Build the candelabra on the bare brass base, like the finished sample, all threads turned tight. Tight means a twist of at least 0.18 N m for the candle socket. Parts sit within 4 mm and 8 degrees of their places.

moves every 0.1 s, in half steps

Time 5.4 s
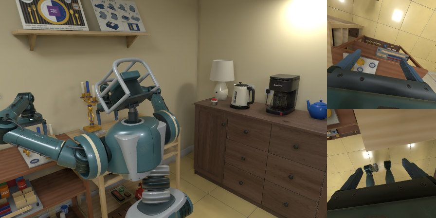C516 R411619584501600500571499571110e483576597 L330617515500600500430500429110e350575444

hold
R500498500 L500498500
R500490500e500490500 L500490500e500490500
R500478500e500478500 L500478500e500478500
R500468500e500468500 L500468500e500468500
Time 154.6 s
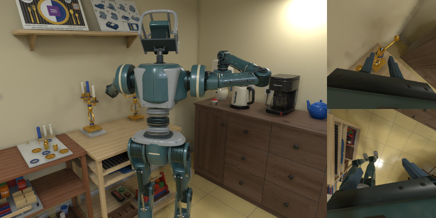C516 R594574605501600500597499474110e629545544 L427595751517571568597501474038e407581643

L497398490
L501396497
L502394499
L500398500
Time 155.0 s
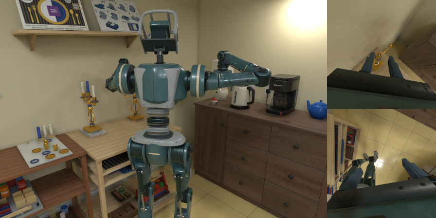C516 R595575605501600499597499474110e629545544 L427575750517571568597501474038e407571647

L500404500
L500420500
L500442500
L500466500e514482509
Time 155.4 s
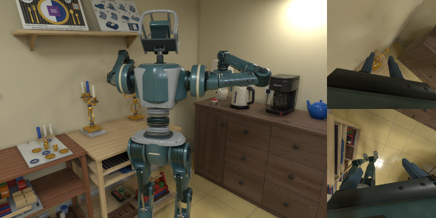C516 R595575605501600500597499474110e629545544 L427558750517571568597501474038e409560651

hold
hold
hold
hold
B498500504
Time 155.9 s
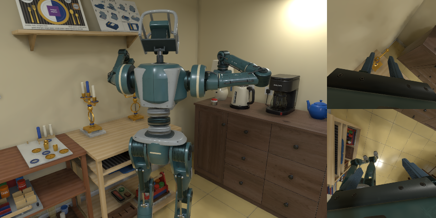C516 R595574605501600500597499474110e629545544 L427556750517571568597501474038e410560651

B493500514
L500498500 B487499528
B480498543
B475497555
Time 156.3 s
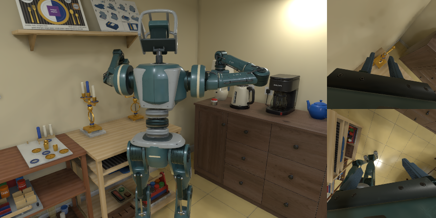C516 R590575608501600499598499482110e629545549 L412556740512571569598501482038e403559640

B470496565
L499500498 B468496571
B466496574
B467496573
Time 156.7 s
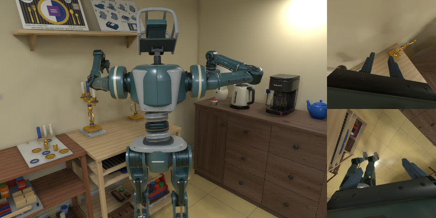C516 R575575613501600500600499502110e625545564 L374556706498571570600501502038e386560606

B468496569
B472496562
B476497553
B482498540
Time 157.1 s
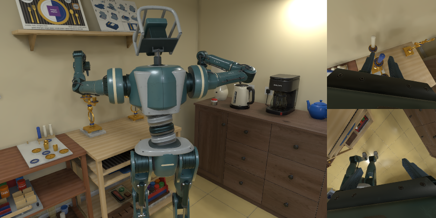C516 R562574614501600500598499520110e620545576 L347556668485571569598501520038e377560573

B489499526
hold
hold
hold
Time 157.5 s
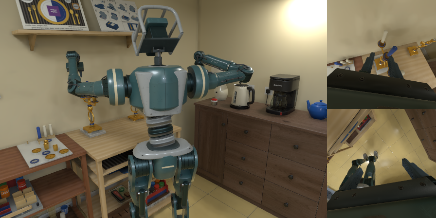C516 R558574615501600500597499525110e619545579 L341556659482571568597501525038e375560565

hold
hold
hold
hold
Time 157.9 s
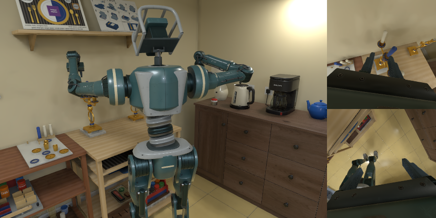C516 R559574615501600500597499525110e619545579 L341556659482571568597501525038e376560565

L498516488496500500535
L495536469492500497500
L492562450487500496500
L489578436481500494500
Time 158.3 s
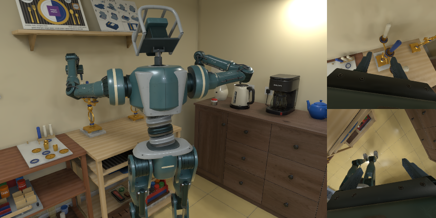C516 R559575615501600500597499525110e619545579 L340563653483575564597501525058e373564560

L488588430477500494500
L488590425477500494500
L490592424477500494500
L489590422476500492500e487534446
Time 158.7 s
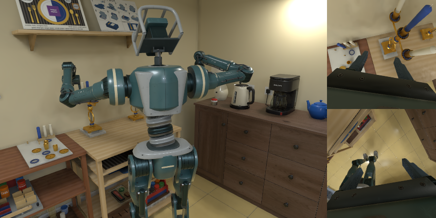C516 R559575615501600500597499525110e619545579 L338580640486584552597501525073e368572548

L487590423476500492500
L488590425477500494500
L490590424477500494500
L490590424477498494500
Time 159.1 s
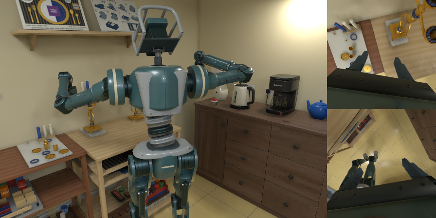C516 R559575615501600500597499525110e619545579 L336601621490593535597501525073e366577537

L489590422477498494500
L487590423476500492500
L487588423477500491500
L490588424478500493500e502516465
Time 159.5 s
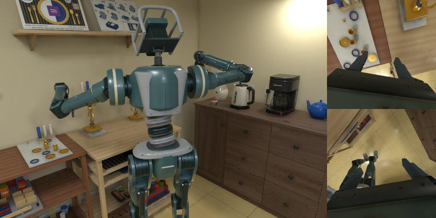C516 R559575615501600500597499525110e619545579 L333620605495598519597500526073e365579527

L489590427478500496500
L492594432479500495500
L492598441482500496500
L494602454487500496500
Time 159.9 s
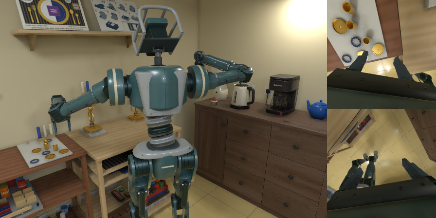C516 R559575615501600500597499525110e619545579 L331640590499600504597500526073e366583521

L496604471492500497500
L496598484495500498500
L499578494
L500552500
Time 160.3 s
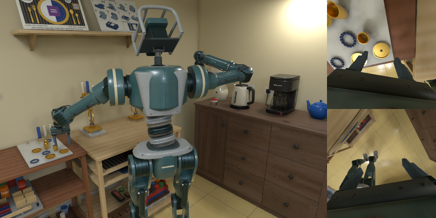C516 R558575615501600500597499525110e619545579 L331660586501600499597499526073e370589525

L500524500
hold
hold
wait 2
L500500500
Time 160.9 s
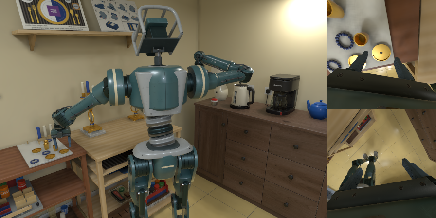C516 R559575615501600500597499525110e619545579 L331663586500600500597500526073e371590525

hold
L499500503
hold
hold
hold
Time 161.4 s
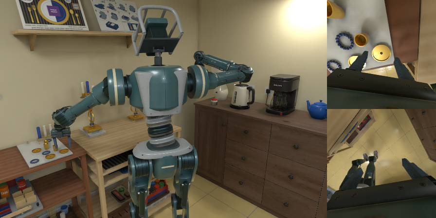C516 R559575615501600500597499525110e619545579 L330663586500600500597500526073e371590526

L502518499
L502536499
L502540499498500501500
L498532501
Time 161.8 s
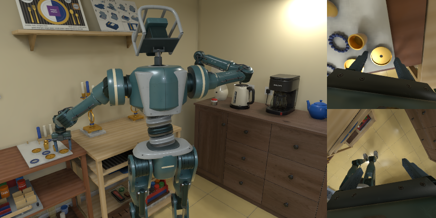C516 R559575615501600500597499525110e619545579 L331669586500600499597500526073e372592528

L500518500
hold
hold
hold
L500500500500500500473
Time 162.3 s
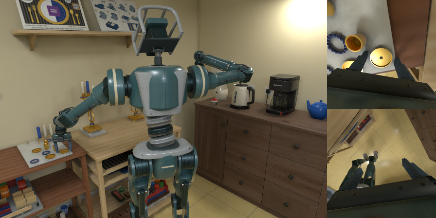C516 R559575615501600500597499525110e619545579 L331671586500600499597500526073e373593529

hold
hold
hold
hold
hold
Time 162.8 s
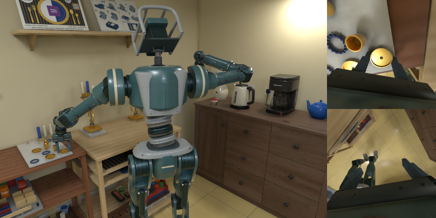C516 R559575615501600500597499525110e619545579 L331671586500600499597500526058e373593529

L500490500
L500472500
L498448501
L500424500e484478474
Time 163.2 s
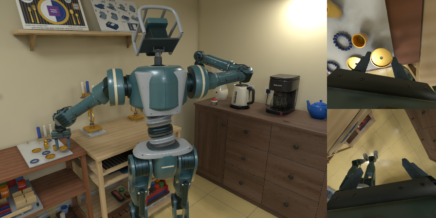C516 R559575615501600500597499525110e619545579 L330664586500600499597501526058e371591526

L502406499
L501398497
L503398492
L507398483
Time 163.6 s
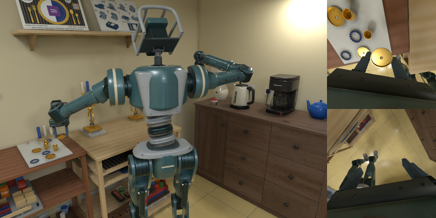C516 R559575615501600500597499525110e619545579 L331642585500600499597501526058e367584520

L513402468
L517408455
L518424452499502498500
L516448458e486418451
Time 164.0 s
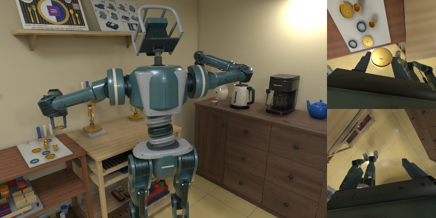C516 R559575615501600500597499525110e619545579 L335624576500600499597501525058e362570508

L514464466500502500500e487384462
L514468470500502500500
L516464467
L522452452501502497500
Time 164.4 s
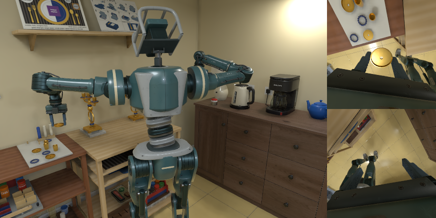C516 R559574615501600500597499525110e618546579 L338617569499600499597501524058e361541503

L525440435502502499500
L525434424500502500500
L527434423
L528438429499504498500e555424449
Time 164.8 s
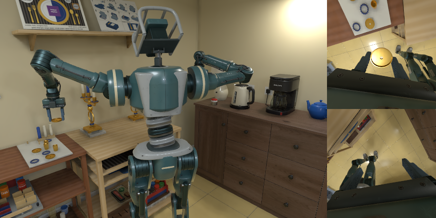C516 R559574615501600500597499525110e618545579 L343605555499600500597501523058e371517495

L527442434
L519456450
L512470467
L506486486
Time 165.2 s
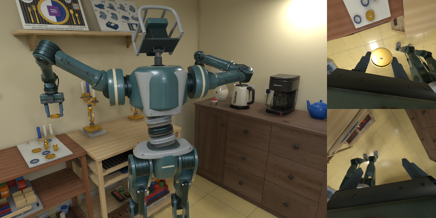C516 R559575615501600500597499525110e619545579 L348595544500600500598500521058e381507487

hold
L500500500
hold
hold
B504498495
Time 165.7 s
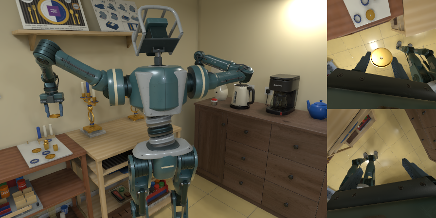C516 R559574615501600500597499525110e619545579 L348595544500600499598500521058e381507486

B512493486
B521488475
B529482466
B536478457
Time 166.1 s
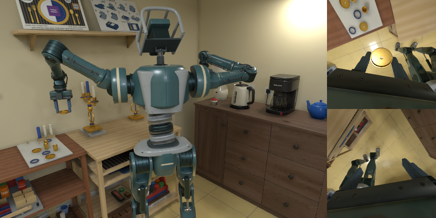C516 R569574620501600500599499517110e625545579 L353595566500600499599500513058e382507502

B542473449
B547470442
B552466437
B555464433
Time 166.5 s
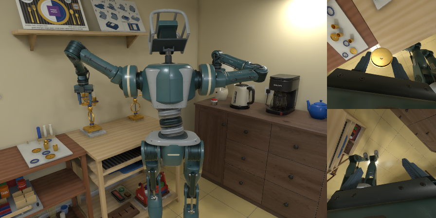C516 R594574629501600500600499499110e640545579 L372595614500600499600500496058e388507543

B557462429
B558461427
B559461428
B558462430
